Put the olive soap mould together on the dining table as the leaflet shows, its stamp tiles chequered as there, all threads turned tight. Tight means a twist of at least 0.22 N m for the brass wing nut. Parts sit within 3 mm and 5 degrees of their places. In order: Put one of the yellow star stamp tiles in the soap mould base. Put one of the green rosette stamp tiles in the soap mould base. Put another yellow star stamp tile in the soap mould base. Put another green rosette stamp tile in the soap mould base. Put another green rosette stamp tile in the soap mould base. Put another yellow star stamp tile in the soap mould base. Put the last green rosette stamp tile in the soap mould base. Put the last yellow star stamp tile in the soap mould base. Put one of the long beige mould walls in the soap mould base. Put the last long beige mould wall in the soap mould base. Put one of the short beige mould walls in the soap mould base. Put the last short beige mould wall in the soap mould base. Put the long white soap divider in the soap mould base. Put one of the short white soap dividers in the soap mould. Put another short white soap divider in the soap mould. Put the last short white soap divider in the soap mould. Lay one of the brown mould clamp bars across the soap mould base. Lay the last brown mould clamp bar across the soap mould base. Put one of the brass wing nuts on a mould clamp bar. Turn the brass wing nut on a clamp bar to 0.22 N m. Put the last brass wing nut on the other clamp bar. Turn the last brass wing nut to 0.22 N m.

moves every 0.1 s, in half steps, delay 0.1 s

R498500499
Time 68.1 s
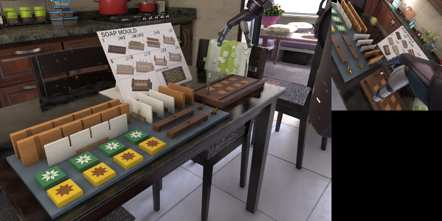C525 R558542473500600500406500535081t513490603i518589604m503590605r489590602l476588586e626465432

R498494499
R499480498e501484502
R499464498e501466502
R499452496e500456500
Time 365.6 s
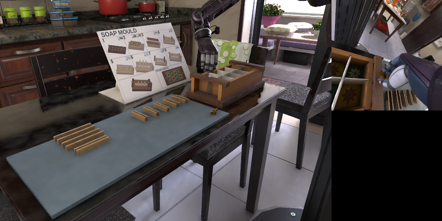C525 R541569491500600498527498404012t513525604i518549605m503549606r489544602l477546592e587491522

R501516498
R501516498500502500500
R501510498500510500500
R501502498500522500500
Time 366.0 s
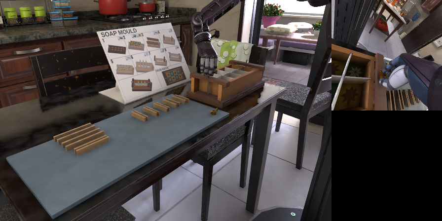C525 R541572491500600498526498403012t513525604i518549605m503549606r489544602l477546592e586492522

R501500498501546502500e524486505
R501500498501570502500
R499498498500588500500
R499500498500598500500
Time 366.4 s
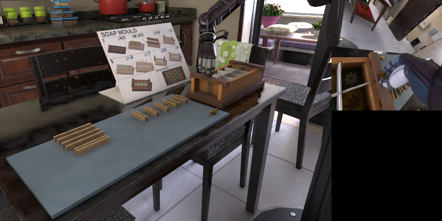C525 R541572490499600499487498401011t513525604i518549605m503549606r489545602l477546592e591488523

R499500498500604500500
R499498498500606500500
R499498498500604500500
R499498498500598500500i499497499m500497498r501497499
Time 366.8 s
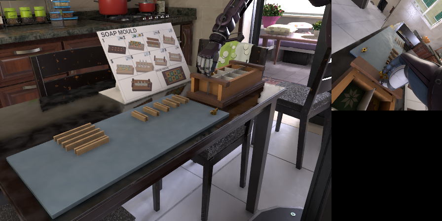C525 R541572490498600500423499437012t513525604i518549605m503549606r489545602l477546592e597479522

R499500498500562500500
R501500498500524500500
hold
hold
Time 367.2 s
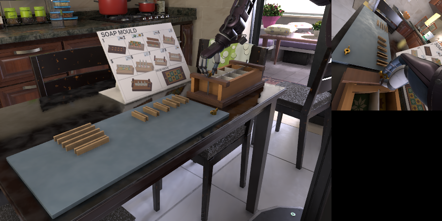C525 R540572490498600500405499469012t513525604i517549605m503549605r489545602l477546592e593474520

Rt500505499i500497499r501498499
Rt500502500i500499500m500499500r500499500
Rt500499500i500501500m500501500r500501500l500501500
Rt500497500i500503500m500503500r500503500l500504500
Rt500495500i500505500m500505500r500504500l500505500
Rt500485500i500515499m500517499r500524499l500519500
Rt500489500i500516500m500513500r500521500
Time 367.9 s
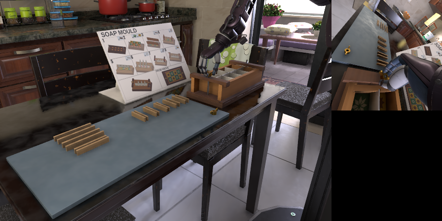C525 R541572490498600500405499469026t513518604i517556605m503557605r489553603l477554593e594474520

Ri500511500m500511500
Rt500498500r500504500l500508499
hold
hold
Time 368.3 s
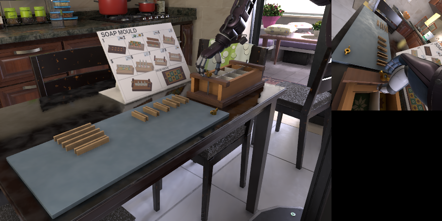C525 R541572490498600500405499469044t513511604i518567605m503567605r489568602l477569592e594474520

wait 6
R498500499
hold
hold
hold
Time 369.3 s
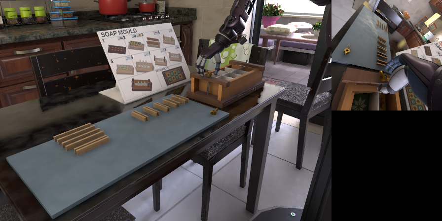C525 R540572491498600500405499469044t513511604i518567605m503568605r489568602l477570592e593474520

R493496483
R485494469499500498500
R479496462499494496500
R475500465499488498500
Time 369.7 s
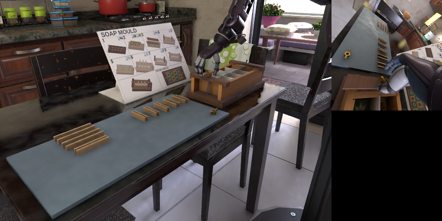C525 R538572486500600500405500468044t513511604i518567605m503568605r489568602l477570592e589473519

R471500477500486500500
R466500491500486500500
R466500504500484500500
R469498515501484502500t500504500
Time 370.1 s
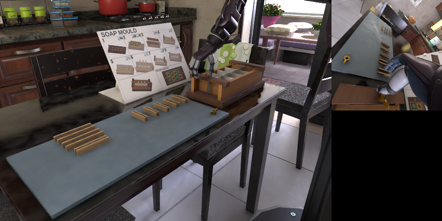C525 R533572483501600500409500459047t513508604i518567605m503568605r489568602l477570592e584474518

R482498526501486502500t499505500
R494500531500486500500t497506500
R507500533502484499500
R520500527502484499500t495502500
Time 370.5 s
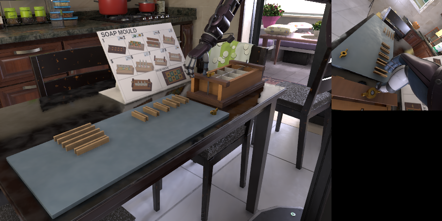C525 R530572489500600500415500448040t515515604i518567605m503568605r489568602l477570592e586475519

R532500518500484500500t495499500
R539502505500484500500t496496500
R541502490500486500500t498494500
R535500477500486500500t500494500
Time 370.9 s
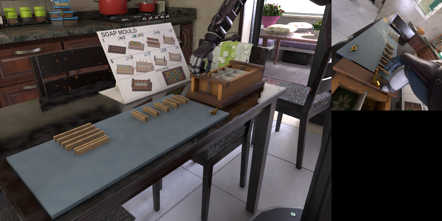C525 R536572492500600500421500439039t509516604i518567605m503568605r489568602l477570592e591476520

R525500466500484500500t502494500
R513500459500484500500t504495501
R498500457500486500500
R486500460500486500500t506499501
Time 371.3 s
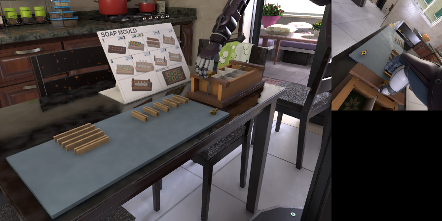C525 R540572484500600500429500430048t509507604i518567605m503568605r489568602l477570592e590475520

R475500472499486498500t506502500
R466498485500486500500t505505500
R464498498500486500500t503507500
R468498511500486500500t500508500e492518502
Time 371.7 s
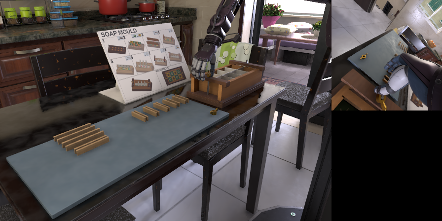C525 R535572480500600500436500423050t516505605i518567605m503568605r489568602l477570592e584476519

R478500523500484500500t498508500e504522507
R488500531501484502500t496507499e510514507
R501500533501486502500t494504499
R515502531500486500500t493501499
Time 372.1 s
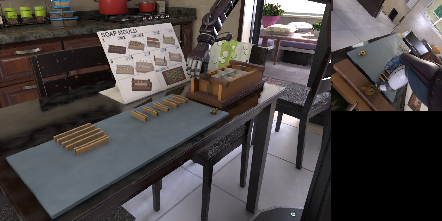C525 R532572486500600500446500416039t517516604i518567605m503568605r489568602l477570592e585479519

R528502525500484500500t494497500
R536502517500484500500t495495500
R542500500500486500500t497493501
R541500484502486499500t500493501
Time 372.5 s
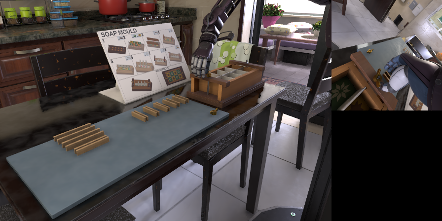C525 R538572489500600499455499410040t509515604i518567605m503568605r489568602l477570592e588478520

R532500472502484499500t502493501
R521500465500484500500t504495501
R507500460500486500500t506498500
R493500460499486498500t506501500
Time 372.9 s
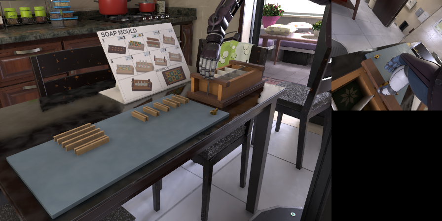C525 R543572484499600500465500406048t508507604i518567605m503568605r489568602l477570592e588477520

R480498468499486498500t506504500
R471498477500486500500t504506500
R467500493500486500500t502508500
R466500506500486500500t500509500
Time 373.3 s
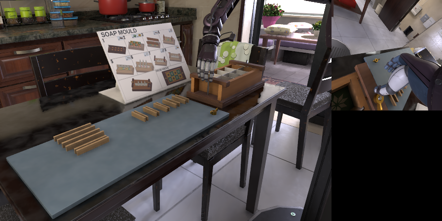C525 R538572479501600500476500403049t517506604i518567605m503568605r489568602l477570592e582480519

R472500518501484502500t497508500
R481500528501484502500t494506500
R495500535501484502500t493503500
R507500538500484500500t492499500
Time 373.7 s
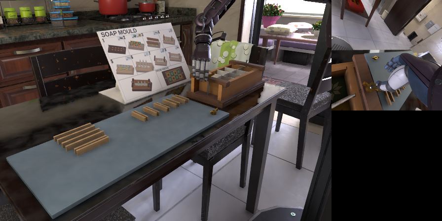C525 R535572483500600500486500401038t517517604i518567605m503568605r489568602l477570592e581484519

R521500531500486500500t494496500
R533500522500486500500t496493500
R540500507500486500500t499492501
R540500493500484500500t501493501
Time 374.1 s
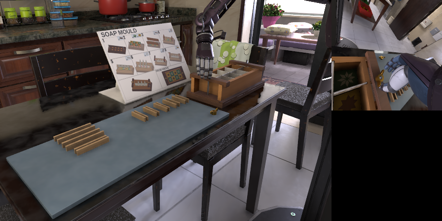C525 R541573489500600500498500400041t508514604i518567605m503568605r489568602l477570592e583481520

R536500479500484500500t503494501
R527500469500486500500t505497500
R513500465500486500500t507500500
R502498462500486500500t507503500
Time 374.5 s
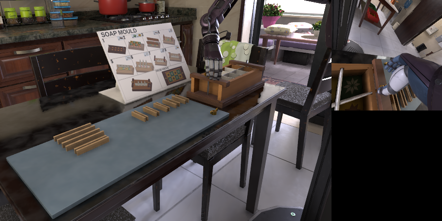C525 R546573485500600500508500400050t508505604i518567605m503568605r489568602l477570592e584480519

R488498466500486500500t506506500
R476500474500486500500t503508500
R467500487500486500500t501509500
R465500500500486500500t498509500
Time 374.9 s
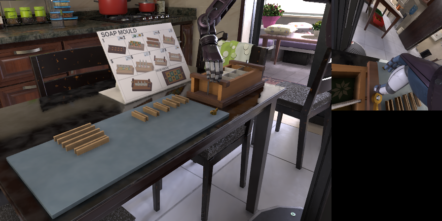C525 R542573479500600500521500402047t518508604i518567605m503568605r489568602l477570592e581486519

R469500515500486500500t495507500
R476500526500484500500t494503500
R487500533500484500500t492500500
R498500538501484502500t492496500
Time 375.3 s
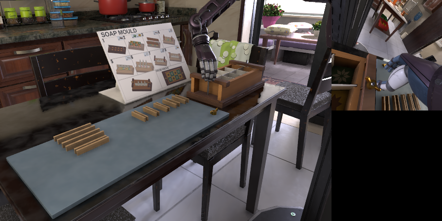C525 R538573484500600500531499405036t515519604i518567605m503568605r489568602l477570592e579491520

R514500535501484502500t494494500
R529500527500486500500t497492500
R537500514502486499500t500493500
R540500501502486499500t503494500
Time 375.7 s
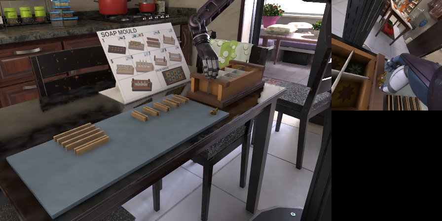C525 R542573489500600500540500409041t507514604i518567605m503568605r489568602l477570592e580489520

R538500487500484500500t505495501
R530498481499486498500t506498501
R505498496499492498500t507501501
R482498516t505500500i500495500m500495500r500495500l500495500
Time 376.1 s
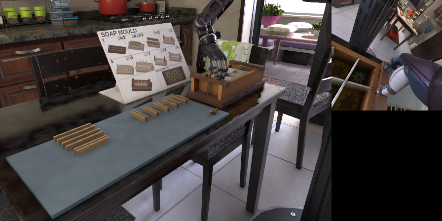C525 R548573488500600500550500413050t510505604i518567605m503568605r489568602l477570592e581484519

R472498525t502508500m500497500
R475498522t501520498i500490499m500494499
R484500511t499505500i500499500m500498500
Rt499501500i501500500
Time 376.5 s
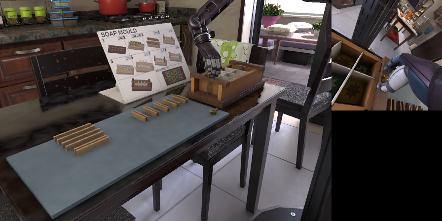C525 R543573492500600499550499414029t514519604i517559605m503562605r489564602l477565592e580489520

Rt499497500i500503500
hold
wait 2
Rt500504500i500496500m500495500r500495500l500495500
hold
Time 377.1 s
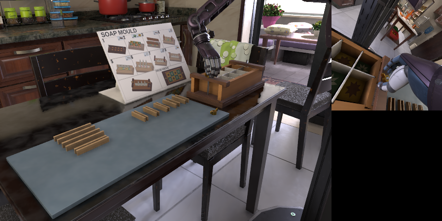C525 R543573492500600500550499414032t513517604i518562605m503561605r489562602l477564592e580489520

Rt500504500i500496500m500495500r500494500l500495500
Rt500503500i500496500m500495500r500494500l500495500
Rt500503500i500496500m500495500r500494500l500495500
Rt500503500i500496500m500495500r500494500l500495500
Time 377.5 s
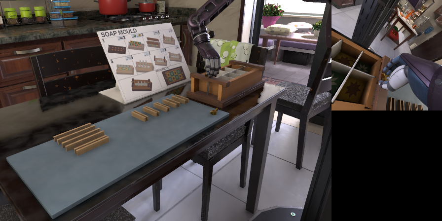C525 R543573492500600500550500414023t513521604i518557605m503555605r489555602l477558592e580489520

Rt500503500i500496500m500495500r500494500l500495500
Rt500503500i500496500m500500499r500494500l500495500
Rt500503500i500496500m500500499r500494500l500495500
R499500498t500498500i500496500r500494500l500495500
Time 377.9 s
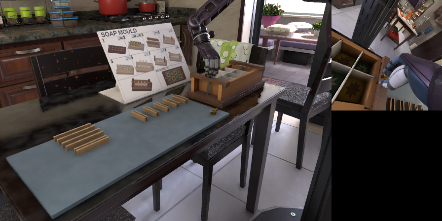C525 R543573492500600500550500414015t513525604i517551605m503554605r489547603l477551592e580489520

Ri500496500r500497500l500495500
Ri500496500r500499499l500495500
Ri500495500
Ri500495500
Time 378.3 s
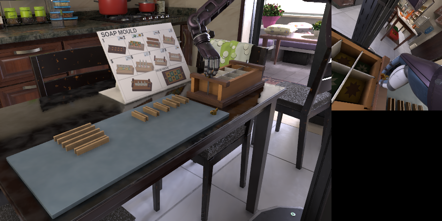C525 R543573492500600500550500414016t513522604i518547605m503554605r489546603l476545592e580489520

Rt500502500l500501500
Rt500510498i500496498m500498499r501498499l500502500
Rt502520494i499491495m501495498r501497499
Rt503528488i499486492m501492497r501496498
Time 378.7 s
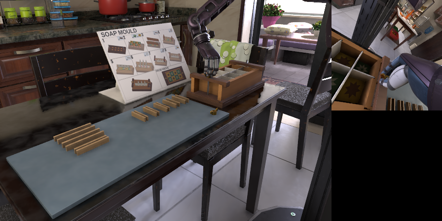C525 R543573492500600500550499414005t513531602i518544605m503552605r490546602l477546592e580489520

Rt503523488i499485492
Rt502522489i500484492m500491497r501496498l500499500
R499498498501506502500i501483492l500498500
R500498494501538502500i500482492m500491497
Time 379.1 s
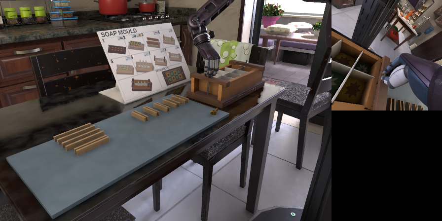C525 R543573492500600499550499413002t514533602i517544605m504551605r490545602l477546592e580489520

R502498491500574500500t502522489e518450499
R501498489500592500500e525448499
R501498489500594500500e531452499
R499498490500596500500
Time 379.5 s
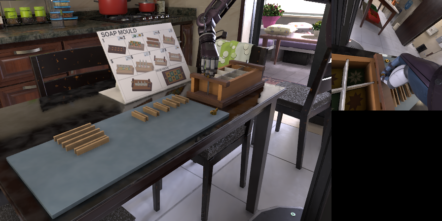C525 R543573490499600500500500400002t514532602i518543605m503550605r490544601l477544592e583481519

R497498490500596500500t502524488r500498499
R495498491500594500500
R495498491500594500500
R493498491500590500500
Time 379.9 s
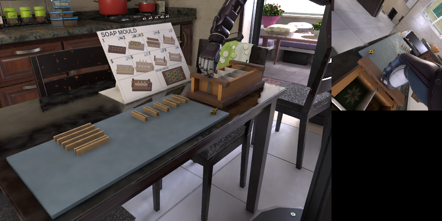C525 R542573489499600500435500424002t513532603i518542605m503550605r490545602l477544592e590474520

R493498491500586500500t504525487i499486493
R492498494500580500500e531532512
R492498494500574500500
R491500496500568500500
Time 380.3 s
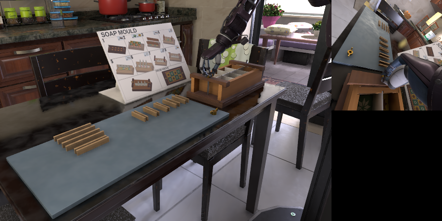C525 R541573488500600500402500482003t510531603i516541604m503552605r490549603l477544592e600481523

R491500496500562500500i500489494m500490495
R491500498500558500500t508527486i500491495
R492500500502552499500t510528486i500494497r500491496
R494500500502548499500t511528486i499496498m501491496
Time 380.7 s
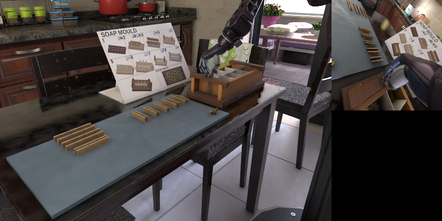C525 R540573488500600500403500524003t508529603i518537602m503552605r490551603l477544592e596487524

R494500502500546500500t512528486i499498499
R494500502500540500500
R494500502502532499500t513529486
R496500501502520499500t514529485
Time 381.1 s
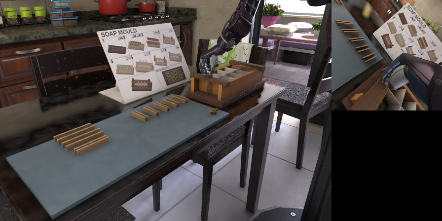C525 R539573488500600500412500547003t507529603i517537602m504552605r489553603l477544592e592490523

Rt515530485i500499500
Rt516530484
hold
Rt513524490m500493497r500492497
Rt505508498i500500499m500497499r500497499
Rt500499500i500501500m500501500r500501500l500501500
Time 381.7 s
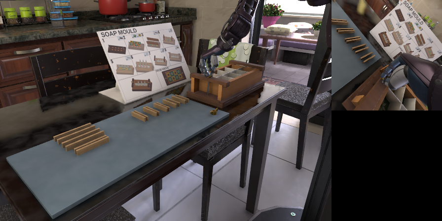C525 R539573488500600500415500552003t507528603i517536603m504552605r489553603l477544592e591492523

Rt500497500i500504500m500503500r500503500l500504500
Rt501496500i500506501m500505500r500504500l500505500
Rt504488500i500518502m500513500r500513499l500516500
Rt506487501m500508500r500509499
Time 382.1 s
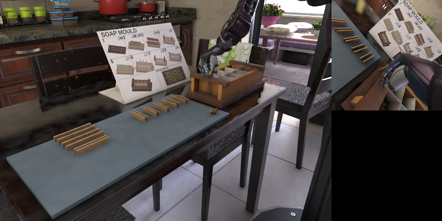C525 R539573488500600500415500553013t507524603i517541603m504556606r489557603l477549592e591492523

Rt505493501i501517502r500504499l500510500
Rt502499501l500507500
Rt501502500i500506501
Ri500503500
